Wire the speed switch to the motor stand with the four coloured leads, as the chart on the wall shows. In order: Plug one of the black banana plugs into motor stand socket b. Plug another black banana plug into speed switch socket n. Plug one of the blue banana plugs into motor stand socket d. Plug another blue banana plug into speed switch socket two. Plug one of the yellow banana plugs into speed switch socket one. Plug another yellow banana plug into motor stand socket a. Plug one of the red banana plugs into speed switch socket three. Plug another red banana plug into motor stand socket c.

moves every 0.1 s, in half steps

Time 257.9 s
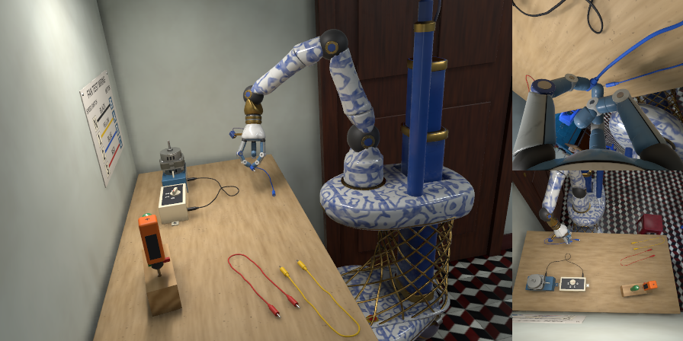C523 R480637592490593465582528551012t500479637i482490595m501499640e554540593

R477482523525444537500
R477484523526442535500
R477488523527442531500
R477490523529442528500
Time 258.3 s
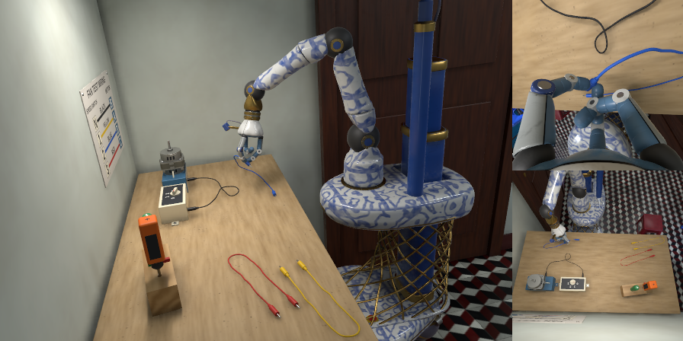C523 R475634597480595476546530583012t500479637i482490595m501499640e558539594

R477492523529440528500
R477492523529440525500
R476494525530440523500
R476496525533440520500
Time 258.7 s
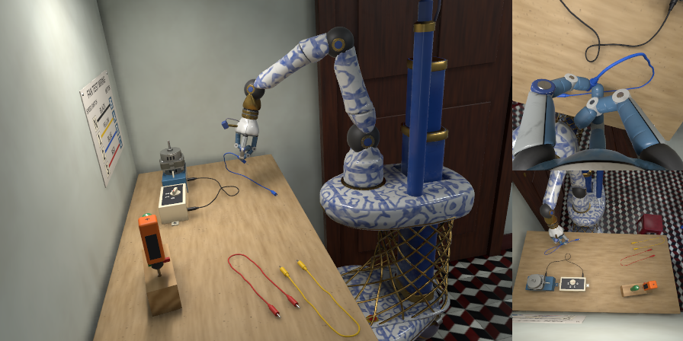C523 R470633602472595486500514599012t500479637i482490595m501499640e559538594

R477496523532440517500
R477498523531440516500
R476500525532440514500
R476500525533440513500
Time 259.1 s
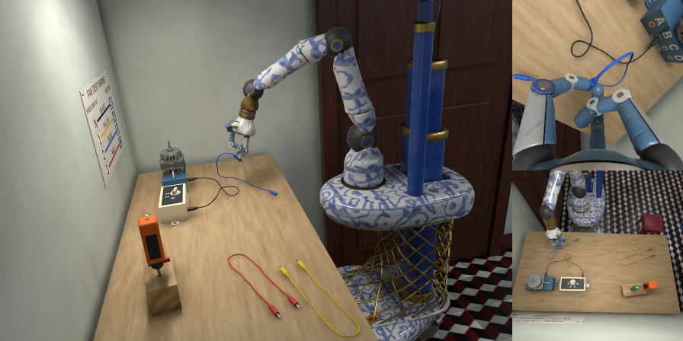C523 R465633607466594494458490590012t500479637i482490595m501499640e558539594

R476500525534440511500
R476498525535438510500
R476498525534438508500
R476500525532440507500
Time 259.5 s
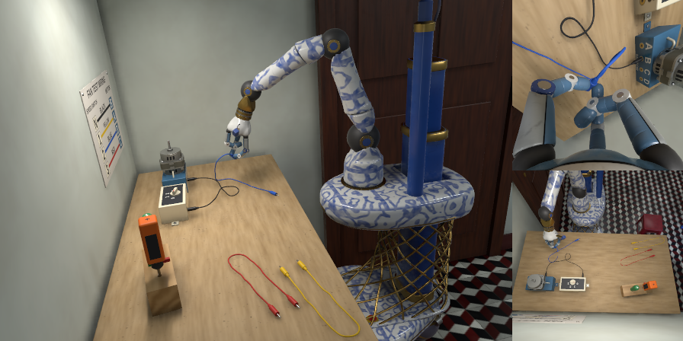C523 R460632613461592500425468558012t500479637i482490595m501499640e556539595

R475500526534440506500
R475500526535440504500
R476500525533440503500
R476504525534440501500
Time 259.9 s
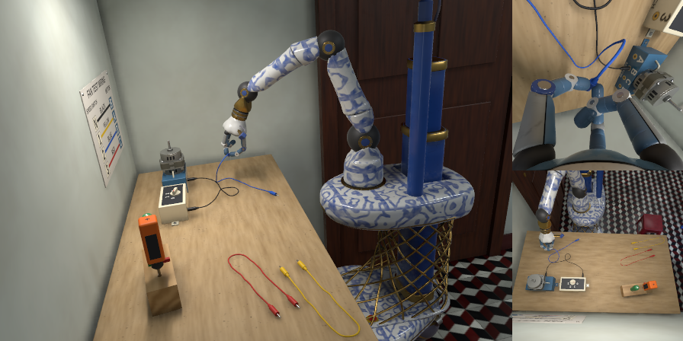C523 R455633618458591504410458511012t500479637i482490595m501499640e552540596

R476504525534440501500
R475504526534440501500
R476506527534440498500
R475508526534440498500
